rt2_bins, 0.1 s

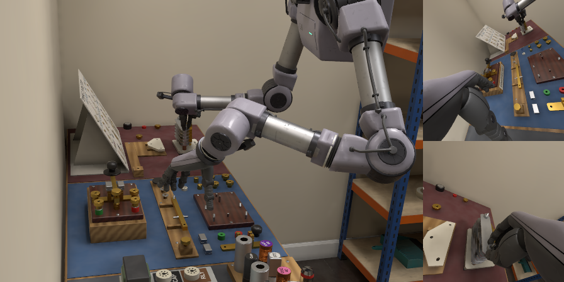R 394 -449 110, 0 -13 -99, -26 -96 13, 8, tips 15 34 124, 21 59 125, 5 55 124, -12 43 56, -28 40 51. L 369 288 188, 3 -4 -100, -64 77 -5, 96, tips 15 12 123, 26 -105 124, 5 -106 125, -16 -106 122, -40 -102 103. Base. Camera 390 1381 721, -5 -94 -34, -100 3 5

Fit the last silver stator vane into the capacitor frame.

0 128 128 128 128 128 128 232 128 128 128 128 128 128 128 129 128 128 128 128 128 128 128 128 128 128 128 128 128 0 128 128 128 128 128 128 128 128 128 128 128 128 128 128 128 128 128 128
